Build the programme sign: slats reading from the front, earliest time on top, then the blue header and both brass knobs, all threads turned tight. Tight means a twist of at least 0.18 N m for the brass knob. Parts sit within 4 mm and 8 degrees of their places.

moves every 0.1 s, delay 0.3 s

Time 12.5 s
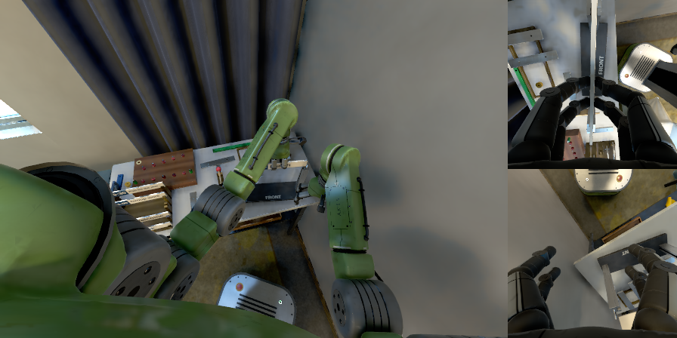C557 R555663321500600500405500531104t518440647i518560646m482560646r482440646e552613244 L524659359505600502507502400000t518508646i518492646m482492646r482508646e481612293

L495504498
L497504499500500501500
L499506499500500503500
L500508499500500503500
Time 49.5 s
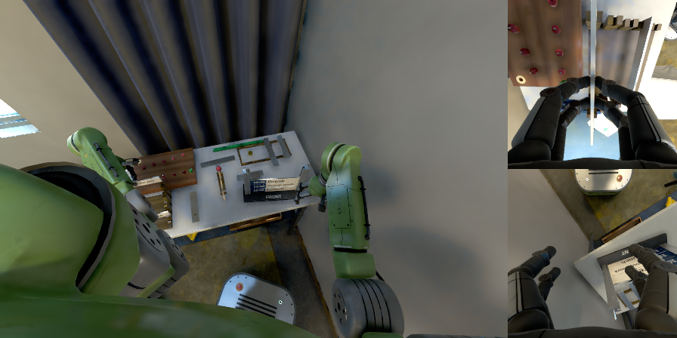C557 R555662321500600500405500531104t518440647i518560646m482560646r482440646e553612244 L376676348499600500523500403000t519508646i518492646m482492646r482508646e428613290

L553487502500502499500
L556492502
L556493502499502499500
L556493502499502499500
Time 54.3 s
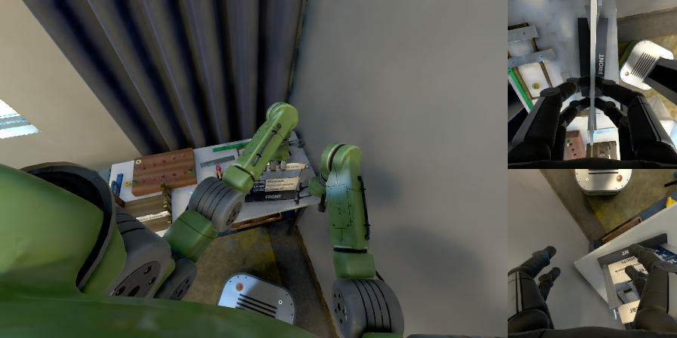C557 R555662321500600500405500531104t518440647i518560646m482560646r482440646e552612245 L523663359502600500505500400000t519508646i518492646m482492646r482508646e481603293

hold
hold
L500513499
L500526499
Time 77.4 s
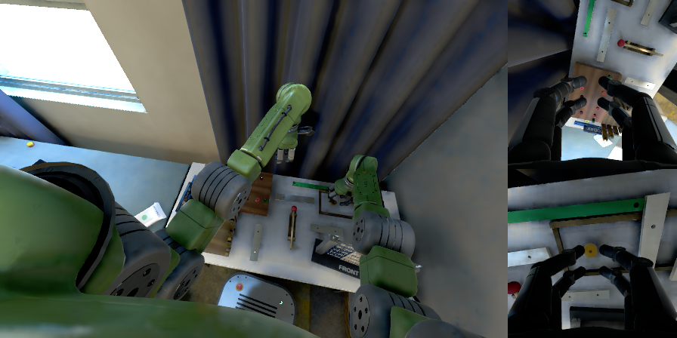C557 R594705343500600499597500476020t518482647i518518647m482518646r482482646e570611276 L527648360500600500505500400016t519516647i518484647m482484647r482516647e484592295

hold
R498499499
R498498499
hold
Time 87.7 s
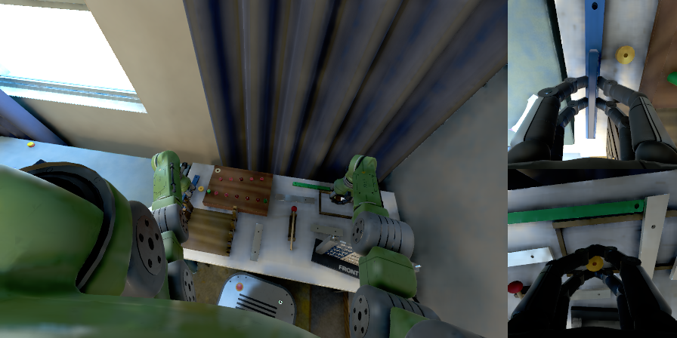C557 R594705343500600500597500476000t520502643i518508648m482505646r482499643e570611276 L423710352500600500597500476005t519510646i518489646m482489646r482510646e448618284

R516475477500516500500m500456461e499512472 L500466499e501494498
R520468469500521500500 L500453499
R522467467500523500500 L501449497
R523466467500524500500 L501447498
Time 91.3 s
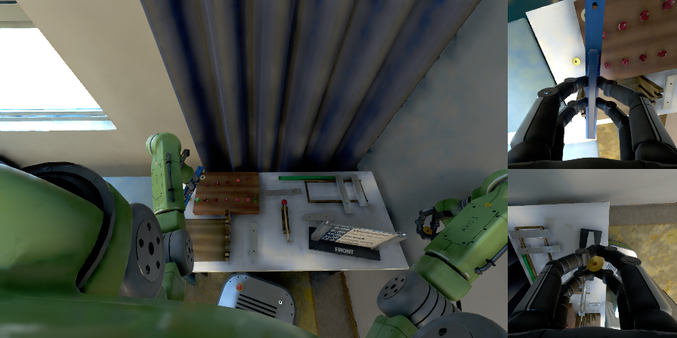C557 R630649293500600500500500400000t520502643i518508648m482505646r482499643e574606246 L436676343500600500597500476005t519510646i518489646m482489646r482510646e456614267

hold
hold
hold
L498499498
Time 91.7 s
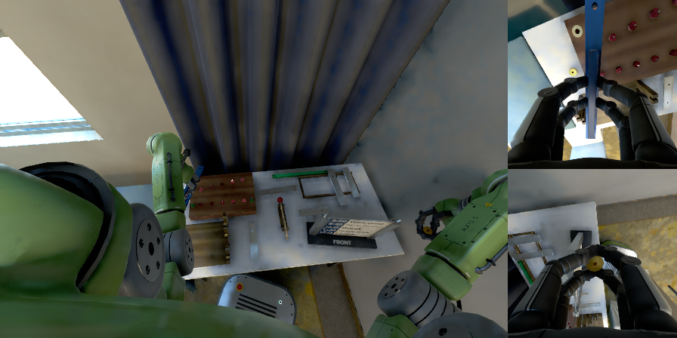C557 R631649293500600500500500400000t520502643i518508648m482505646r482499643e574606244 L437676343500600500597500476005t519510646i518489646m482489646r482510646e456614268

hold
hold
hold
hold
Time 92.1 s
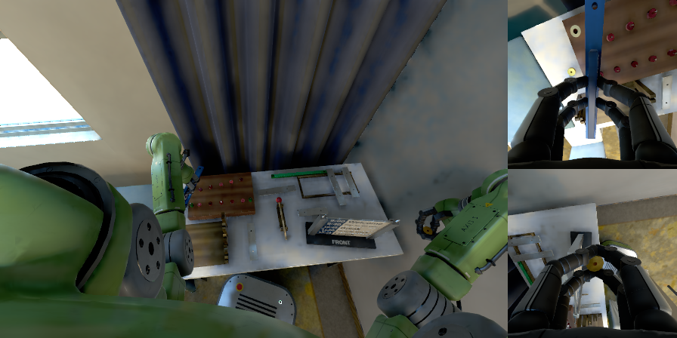C557 R630650293500600500500500400000t520502643i518508648m482506646r482499643e573606244 L436676343500600500597500476005t519510646i518489646m482489646r482510646e454614268

hold
R503499493 L507485501500501500500e501499501
R505499487 L515472503500503500500e502497503
R505499484e501505496 L529475507500507500500e503500506
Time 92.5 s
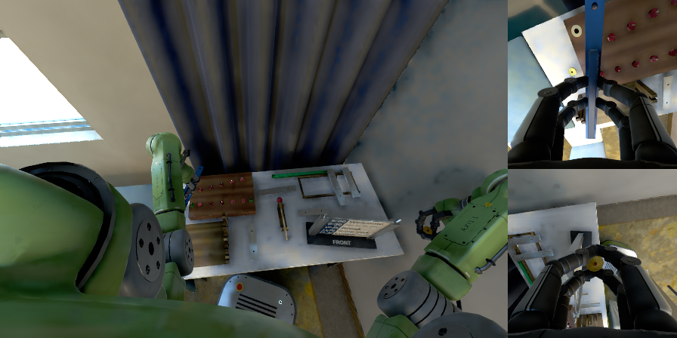C557 R630650293500600500500500400000t520502643i518508648m482505646r482499643e573606244 L436676343500600500597500476005t519510646i518489646m482489646r482510646e455614268

R505499486 L544484510500511500500e505499509
R503500492 L552490509500513500500e507497508
R502499497 L554491506500513500500e508495506
L555494500499513499500e509496504
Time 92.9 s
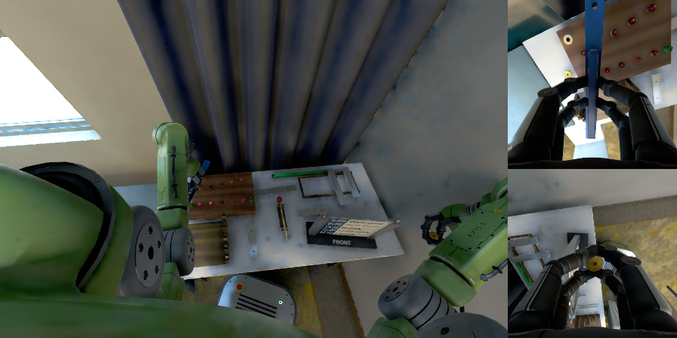C557 R632648288500600500500500400000t520502643i518508648m482505646r482499643e573605243 L446666345500600500595500469005t519510646i518489646m482489646r482510646e456612269

L555493495500513499500e509497503
Re500499500 L553493491500513499500e509502502
Re500498500 L552493488500513499500e510503502
L552493484500513499500e510498501
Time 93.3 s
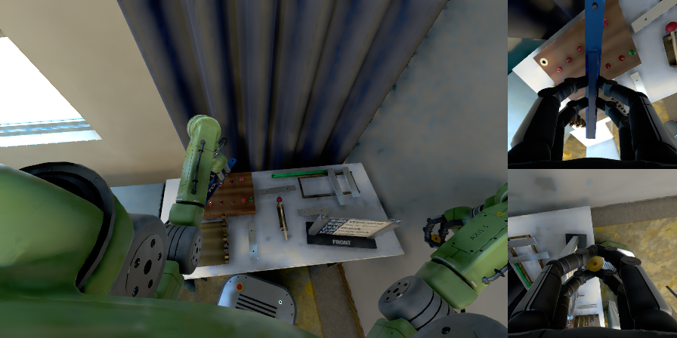C557 R633649287500600500500500400000t520502643i518508648m482506647r482499643e573606242 L469664347499600500587501451005t519510646i518489646m482489646r482510646e459612271

Re501503501 L552492482499512499500e510496501
L551493481499512499500
L551493481500512499500
L551492482500512499500
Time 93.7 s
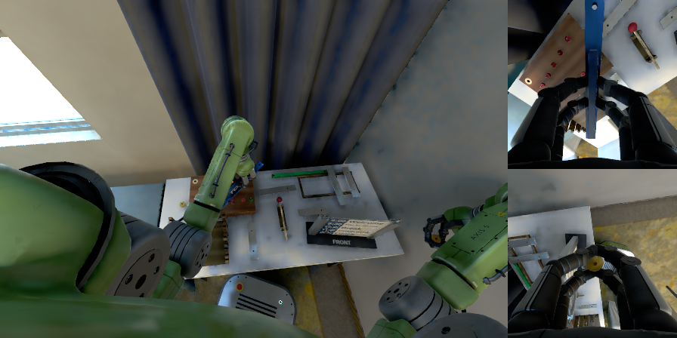C557 R633649287500600500500500400000t520502643i518508648m482506646r482499643e573605242 L492661342499600500576501435005t519510646i518489646m482489646r482510646e463612271

L551492484499513499500
L552492486499513499500
L553492487500513499500
L552492488500513499500
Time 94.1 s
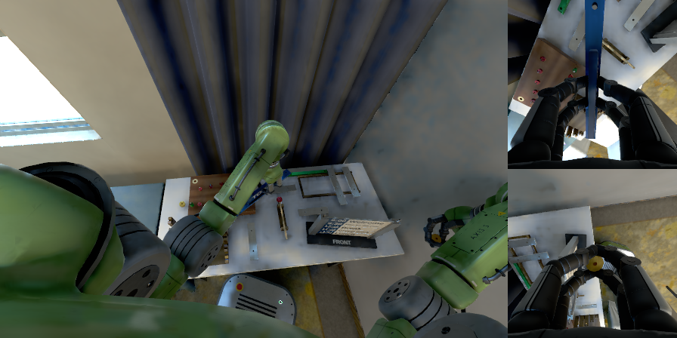C557 R633648287500600500500500400000t520502643i518508648m482505646r482499643e573606242 L515657334499600500563501422005t519510646i518489646m482489646r482510646e469609273

L552491488500513499500
L552491488500512499500
L552492488500512499500
L552492488500513499500
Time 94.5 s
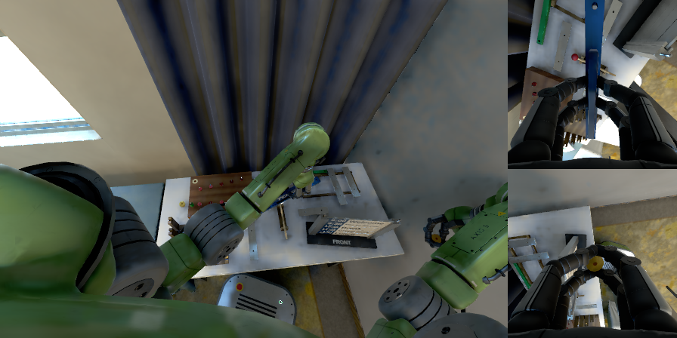C557 R633649287500600500500500400000t520502643i518508648m482505646r482499643e573606242 L538654329499600500546500411005t519510646i518489646m482489646r482510646e480605277

L553491488500513499500
L552491488500513499500
L552491488500512499500
L552491489500512499500
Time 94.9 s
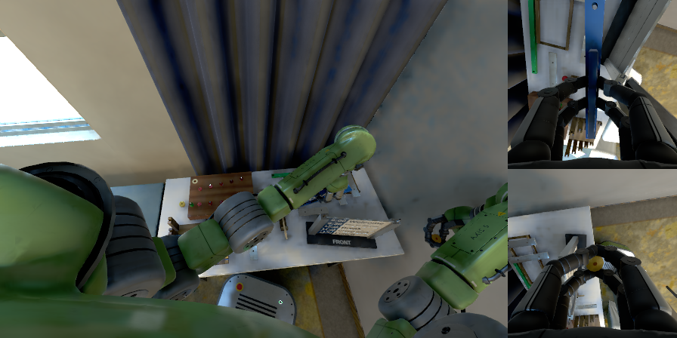C557 R633649287500600500500500400000t520502643i518508648m482506646r482499643e573606242 L561651323499600500529500404005t519510646i518489646m482489646r482510646e495600282

L551491489500513498500
L547493489501512498500
L543495490501512499500
L535498493500510499500
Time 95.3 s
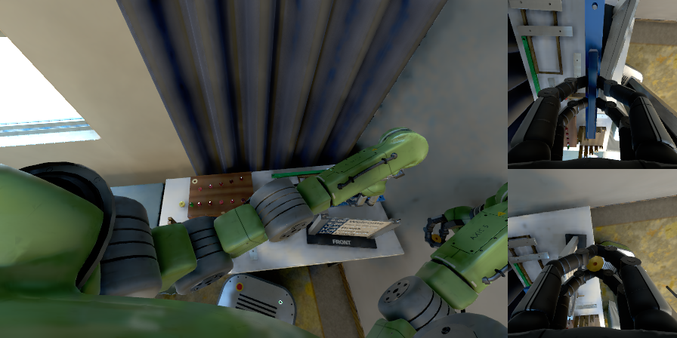C557 R632649287500600500500500400000t520502643i518508648m482505646r482499643e572606242 L585648318498600499510499401005t519510646i518489646m482489646r482510646e513591285

L523504496500506498500
L515509497
L508507499501501499500
hold
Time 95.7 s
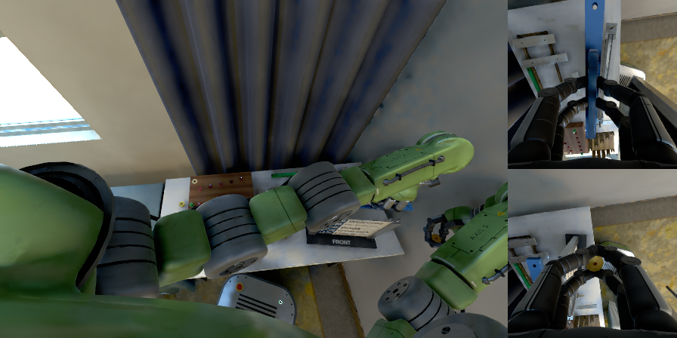C557 R632649287500600500500500400000t520502643i518508648m482505646r482499643e572606242 L602647314498600499494499400005t519510646i518489646m482489646r482510646e529578286

hold
L496500500500500499500
hold
hold
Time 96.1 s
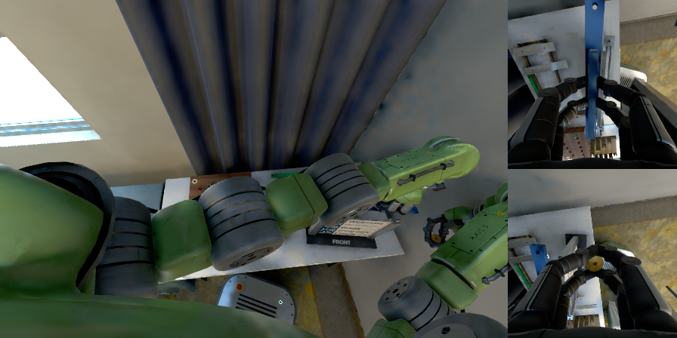C557 R632649287500600500500500400000t520502643i518508648m482505646r482499643e572606242 L606650314499600500493500400005t519510646i518489646m482489646r482510646e535573286

L497498499
hold
hold
R497498499
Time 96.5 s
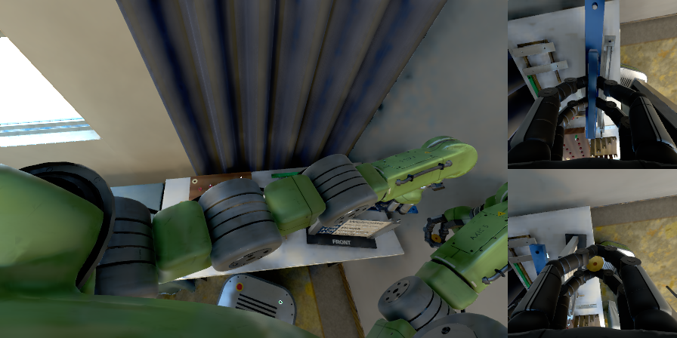C557 R632649287500600500500500400000t520502643i518508648m482506646r482499643e572606242 L606650314500600500493500400005t519510646i518489646m482489646r482510646e534574286

hold
hold
hold
L492499494
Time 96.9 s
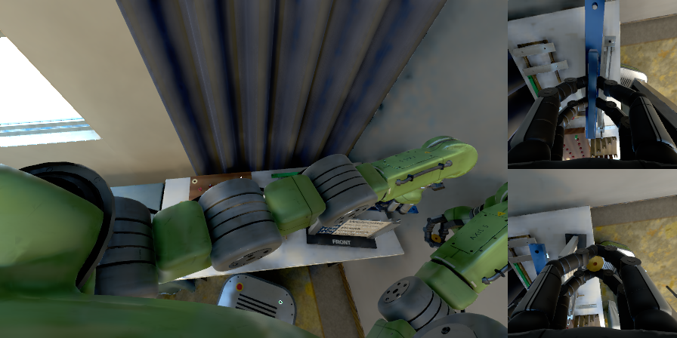C557 R632648287500600500500500400000t520502643i518508648m482505646r482499643e572606242 L606650314500600500493500400005t519510646i518489646m482489646r482510646e534574286

L486499490e486530492
L481500487501500500500
L480499486
L479499485
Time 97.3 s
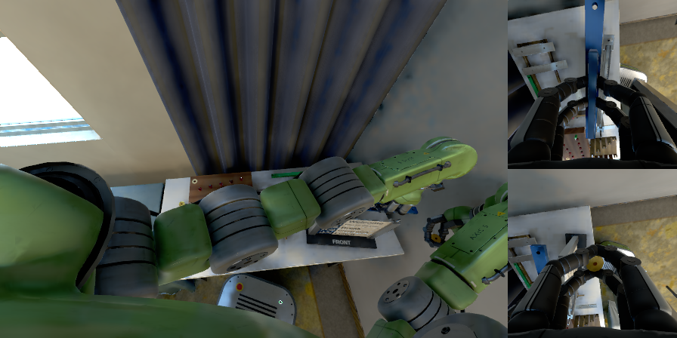C557 R632648287500600500500500400000t520502643i518508648m482505646r482499643e572606242 L604650313500600500493500400005t519510646i518489646m482489646r482510646e533575286

L484500489500499500500
L492502494
R499499499 L497503498500500500500
L499504499
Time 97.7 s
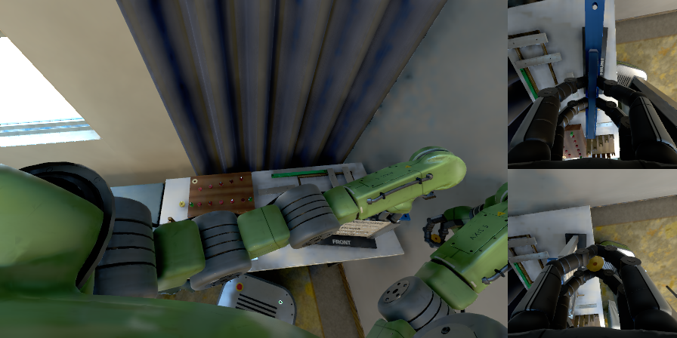C557 R632648287500600500500500400000t520502643i518508648m482506646r482499643e572606242 L597651307500600501493501400005t519510646i518489646m482489646r482510646e524589281

L499504499
L498503499
hold
L498499499
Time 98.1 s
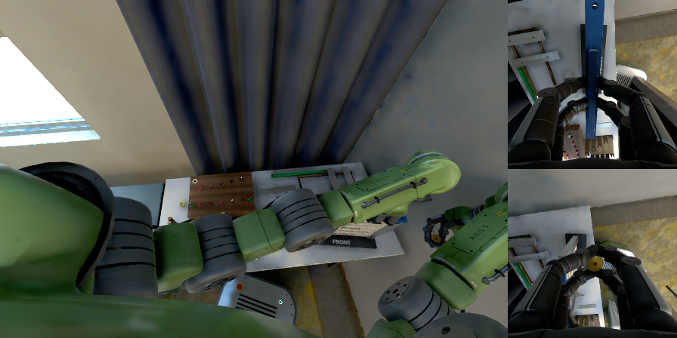C557 R632648287500600500500500400000t520502643i518508648m482506646r482499643e572606242 L596653307500600501493501400005t519510646i518489646m482489646r482510646e522592280

hold
hold
hold
hold
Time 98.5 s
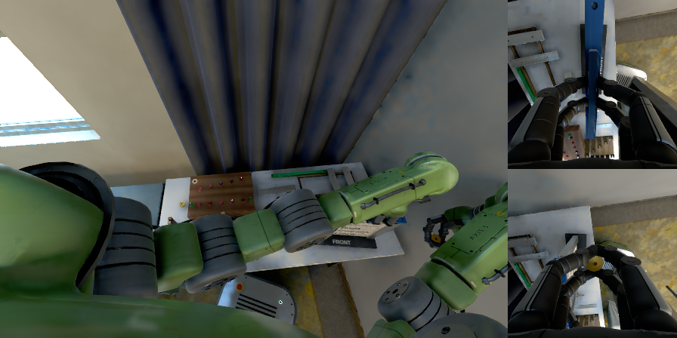C557 R632648287500600500500500400000t520502643i518508648m482505646r482499643e572606242 L596654307500600501493501400005t519510646i518489646m482489646r482510646e522592280

hold
L497498499
hold
hold
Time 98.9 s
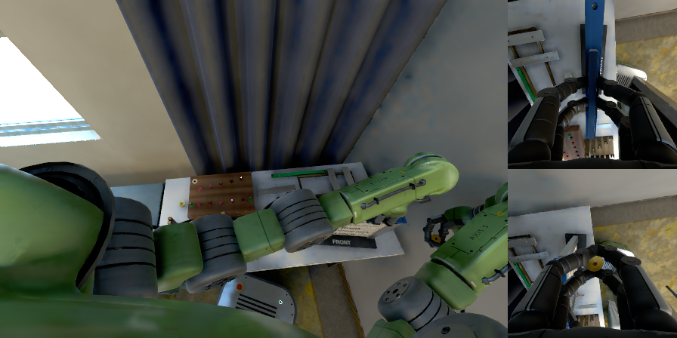C557 R632648287500600500500500400000t520502643i518508648m482505646r482499643e572606242 L596654307500600501493501400005t519510646i518489646m482489646r482510646e522592280

hold
L498503500
L498507500
L498508499
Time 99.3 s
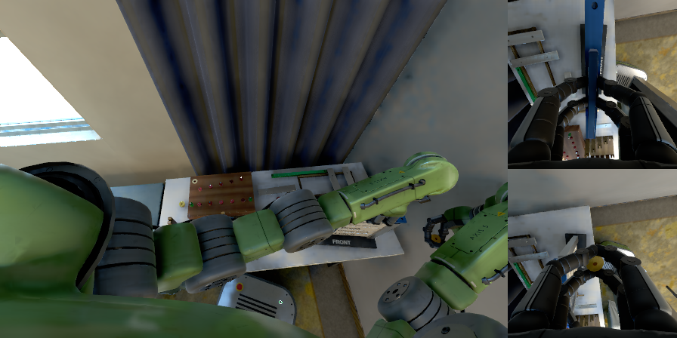C557 R632648287500600500500500400000t520502643i518508648m482505646r482499643e572606242 L596654307500600501493501400005t519510646i518489646m482489646r482510646e522592280

L498508499m500531481
hold
L498501499t500485493i500523488m500525487r500476488
Lt500495498i500508497m500509497r500491497
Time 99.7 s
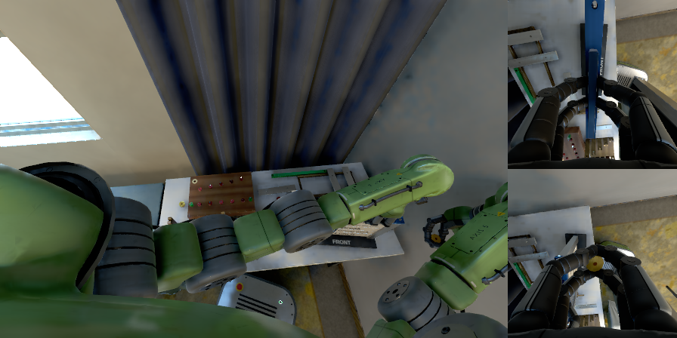C557 R632648287500600500500500400000t520502643i518508648m482506646r482499643e572606242 L596657307500600501493501400005t519510646i518489646m482489646r482510646e522593280

Lt500501500i500499500m500499500r500501500
Lt500501500i500499500m500499500r500501500
Lt500502500i500499500m500499500r500502500
Lt500502500i500499500m500498500r500502500
Lt500506500i500495500m500494500r500506500
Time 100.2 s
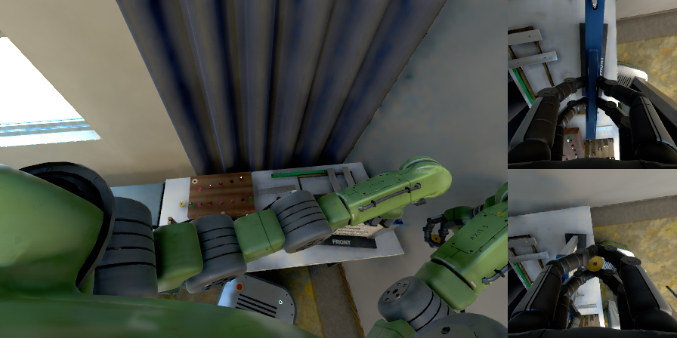C557 R632648287500600500500500400000t520502643i518508648m482506646r482499643e572606242 L596658307500600501493501400008t519511646i518488647m482488647r482511647e522594280

Li500494500r500506500
Li500495500
hold
hold
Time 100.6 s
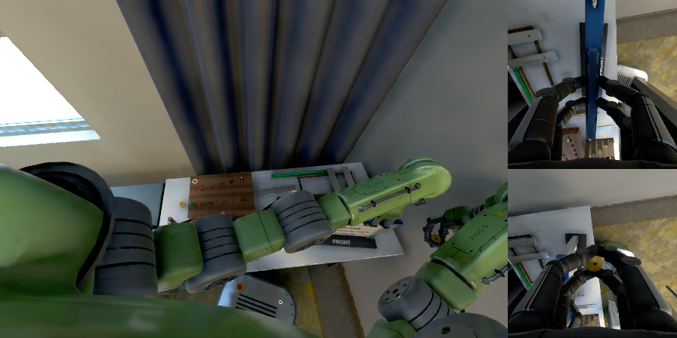C557 R632648287500600500500500400000t520502643i518508648m482505646r482499643e572606242 L596658307500600501493501400013t519515646i518486647m482485647r482514647e522594280

hold
hold
hold
L498483499
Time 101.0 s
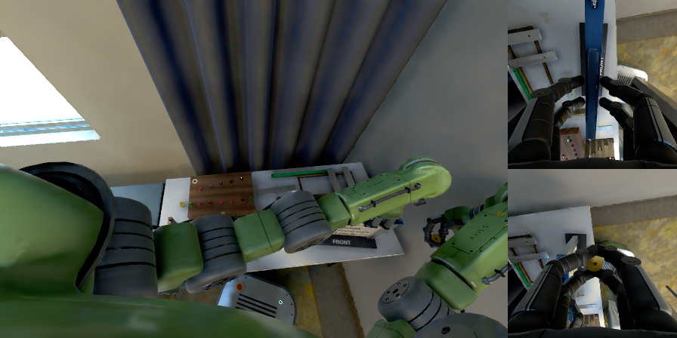C557 R632648287500600500500500400000t520502643i518508648m482505646r482499643e572606242 L596658307500600501493501400022t519519646i518481647m482481647r482519647e522594280

L495468500
L479469502499499500500
L461480505
L450490507499499501500e465516498
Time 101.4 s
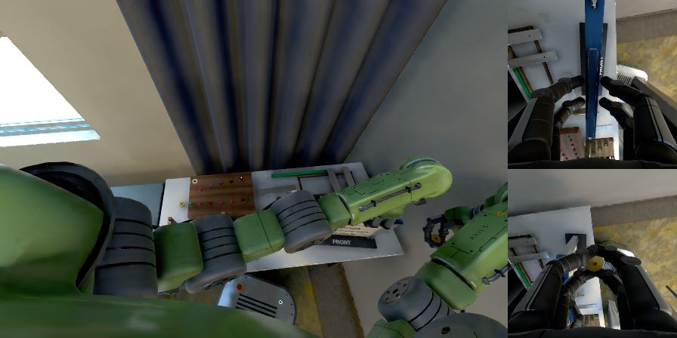C557 R632648287500600500500500400000t520502643i518508648m482506647r482499643e572606242 L595655307500600501493501400022t519519646i518481647m482481647r482519647e522593280

L446497508500498501500
L445501508
L446501509499498501500
L447502512
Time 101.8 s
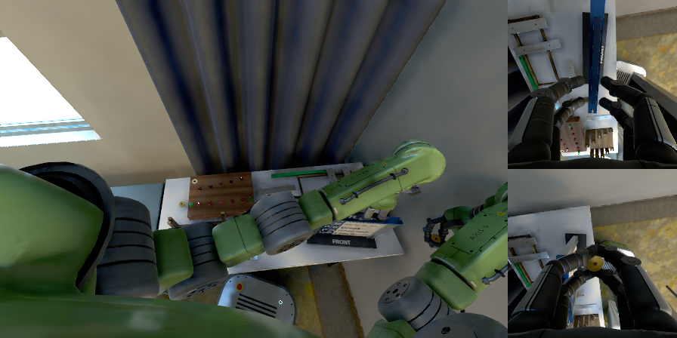C557 R632648287500600500500500400000t520502643i518508648m482506646r482499643e572606242 L582646309501600500495500400022t519519646i518481647m482481647r482519647e511595279

R498500501 L447504515500498502500
R490501513498498499500 L447505517e468510496
R482503526496495498500 L448506519500498501500e471511497
R475506536495493497500e499500509 L449507523e474511499
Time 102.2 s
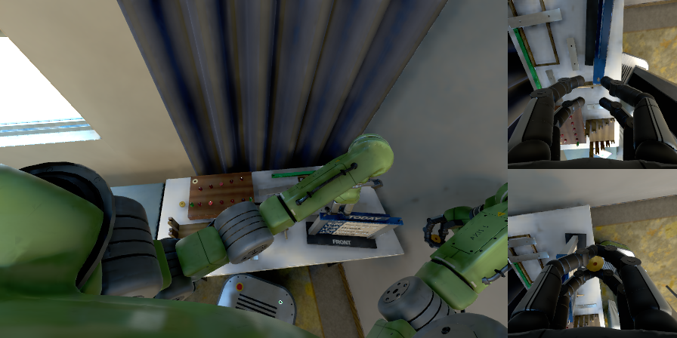C557 R632648287500600500500500400000t520502643i518508648m482505646r482499643e573606242 L560646313501600500497500400022t519519646i518481647m482481647r482519647e493601277

R473509539494493496500e497498509 L451508526499498501500e478509500
R479514531496495497500e497497510 L453508527e482508501
R487516518 L454509527500498501500
R494511507500500500500 L454509526
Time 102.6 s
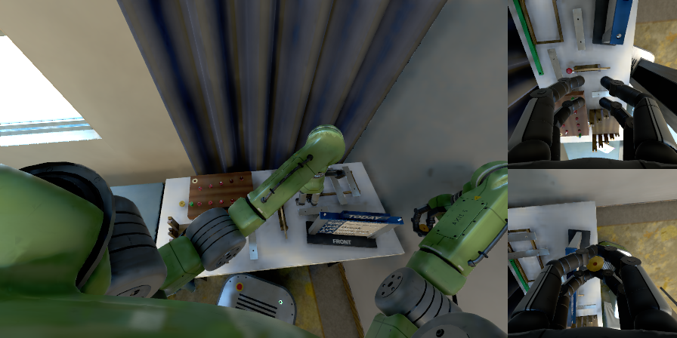C557 R626649297502600495506495400000t520502643i518508648m482505646r482499643e571605247 L538647322501600501500501400022t519519646i518481647m482481647r482519647e480605275

L454509525501498501500
Re503511503 L453509524
Re503511503 L452510522500498501500
L451510520500498501500
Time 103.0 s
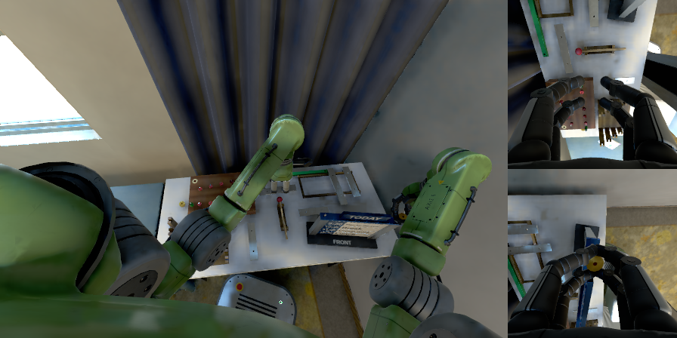C557 R620656305505599491510490401000t520502643i518508648m482505646r482499643e571605250 L519651334501600499502499400022t519519646i518481647m482481647r482519647e472608275

L450510518501498500500
L449511514
L449511511501498501500
L449511508
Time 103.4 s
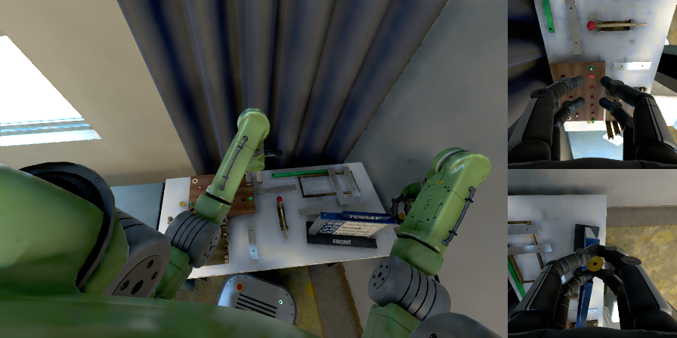C557 R620656306505599491510491401000t520502643i518508648m482506646r482499643e571607251 L498656344500600500505500400022t519519646i518481647m482481647r482519647e467612277

L449512505500498501500
L448512503
L448513500500498501500
L448513498501498500500
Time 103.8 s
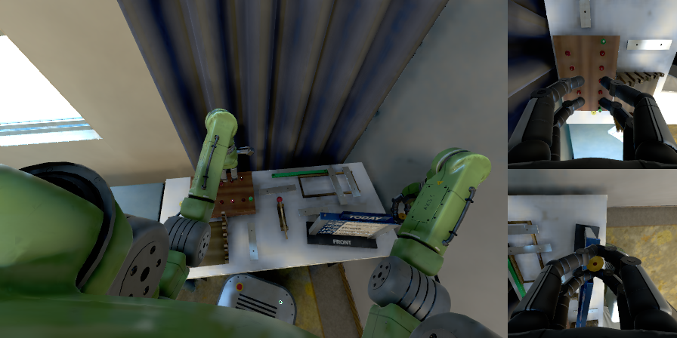C557 R620656305505599491510491401000t520502643i518508648m482505646r482499643e571607251 L476661350500600500508500400022t519519646i518481647m482481647r482519647e462615276

L449514496501498500500
Re502505503 L449514493500498501500e490518500
L450515490
L451517487500499501500
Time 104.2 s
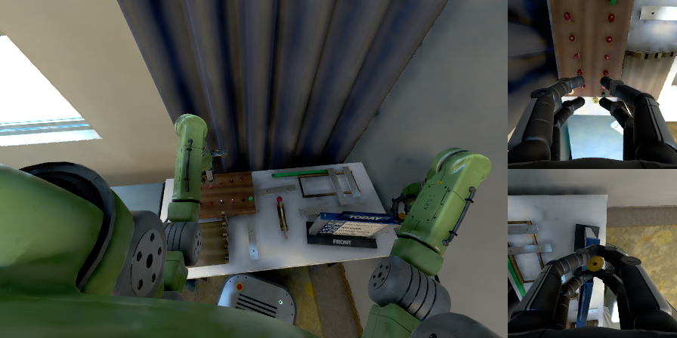C557 R620656306505599491510491401000t520502643i518508648m482505646r482499643e571607251 L454667350501600500510500401022t519519646i518481647m482481647r482519647e457619275

L454521485
L461529485501499501500
L470537488
L482546492
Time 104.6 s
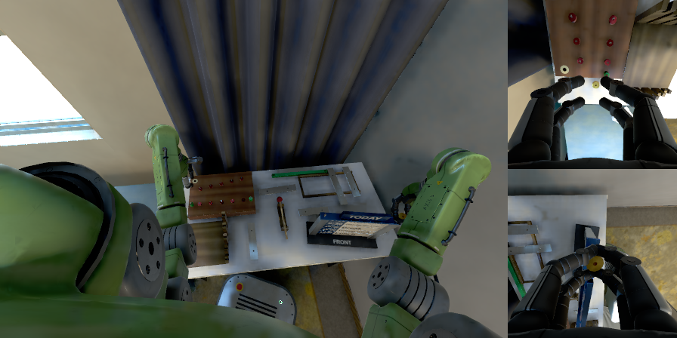C557 R620656306505599491510491401000t520502643i518508648m482505646r482499643e571607251 L432674347501600500512500401022t519519646i518481647m482481647r482519647e453625274

L493549497500500501500
L498544499
L501535500
L501520499
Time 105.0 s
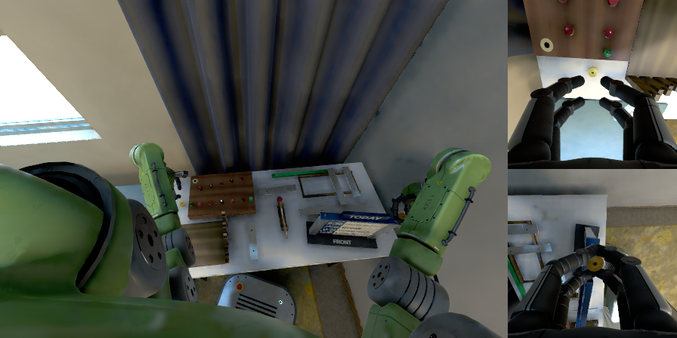C557 R620655306505599491510491401000t520502643i518508648m482506646r482499643e571607251 L419690342501600500513500401022t519519646i518481647m482481647r482519647e451630272

hold
hold
L501499499
hold
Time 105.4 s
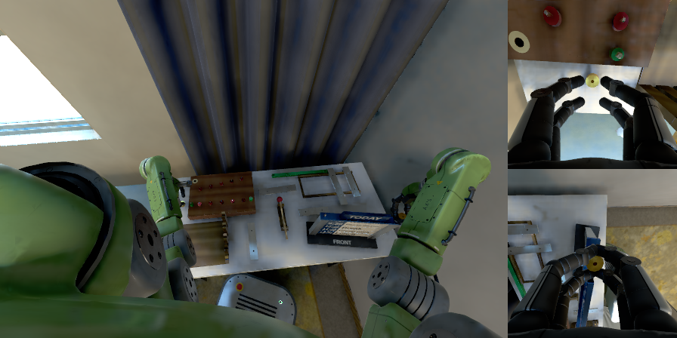C557 R620656305505599491510491401000t520502643i518508648m482506646r482499643e571607251 L418705342500600500513500401022t519519646i518481647m482481647r482519647e450633272

hold
L501500500
R501500499 L502500500
hold
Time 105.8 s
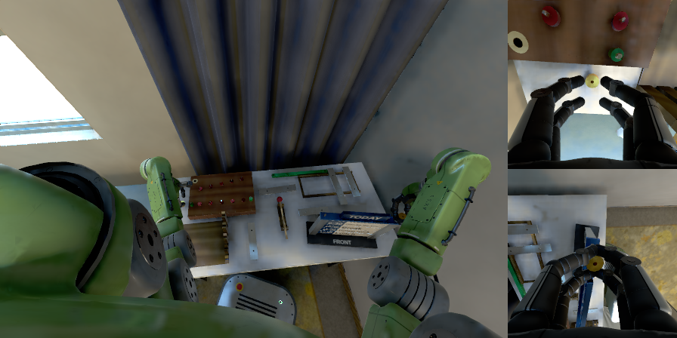C557 R620655306505599491510491401000t520502643i518508648m482505646r482499643e571607251 L418705342500600500513500401022t519519646i518481647m482481647r482519647e451634272

hold
R500499499
hold
L499504499e499493502
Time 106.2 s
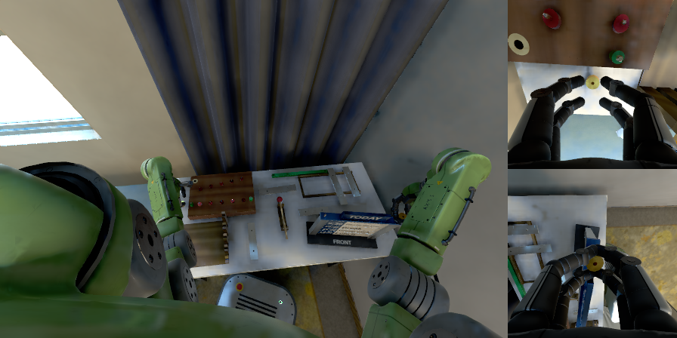C557 R621656306505599491510491401000t520502643i518508648m482505646r482499643e571608251 L419705342500600500513500401022t519519646i518481647m482481647r482519647e451634272

L499513499e499494503
L500517499e499499503
Re500500500 L500516498e499505502
L500512499
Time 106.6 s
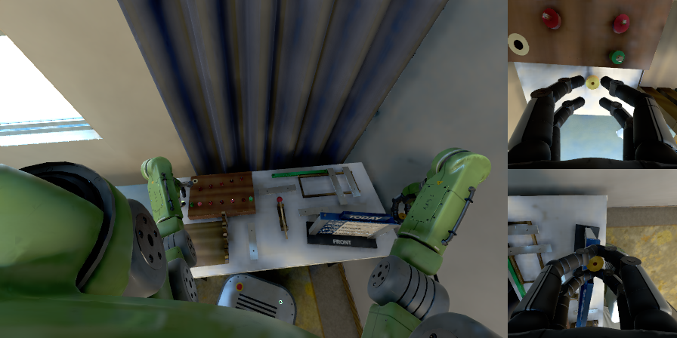C557 R621656306505599491510491401000t520502643i518508648m482505646r482499643e571608251 L419707342500600500513500401022t519519646i518481647m482481647r482519647e450633272

L500512499
L500508499
L500503500
hold
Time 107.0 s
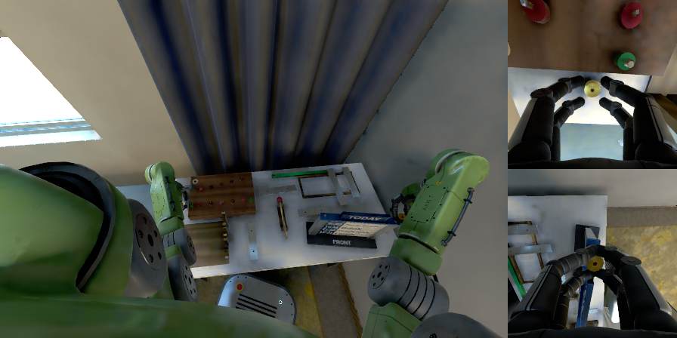C557 R621657306505599491510491401000t520502643i518508648m482506646r482499643e571608251 L419714342500600500513500401022t519519646i518481647m482481647r482519647e450634273

hold
Lt500496501i500505500m500505500r500494500
hold
Lt500495500i500505500m500505500r500494500
